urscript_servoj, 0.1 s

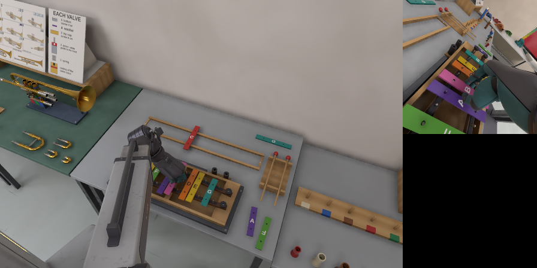R joints -48 72 53 -31 -90 124, 441 280 70, 1 3 -100, 32 -95 -3, 18, tips 15 31 121, 24 63 123, 7 64 122, -8 29 64, -17 31 57. Torso joints 701. Base. Camera 85 -176 1000, 48 44 -76, 68 -73 1
servoj([-0.8299, 1.2499, 0.053, -0.5376, -1.5696, 2.1704])
rq_move(206)
set_thumb([0.015, 0.031, 0.121])
set_index([0.024, 0.063, 0.123])
set_middle([0.007, 0.064, 0.122])
set_ring([-0.008, 0.029, 0.064])
set_little([-0.017, 0.031, 0.057])
set_torso([0.701])
set_base([0.000, 0.000, 0.0000])

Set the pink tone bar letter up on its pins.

servoj([-0.8296, 1.2483, 0.054, -0.5377, -1.5685, 2.1708])
rq_move(246)
set_thumb([0.016, 0.040, 0.119])
set_index([0.023, 0.058, 0.122])
set_middle([0.007, 0.060, 0.121])
set_ring([-0.008, 0.029, 0.063])
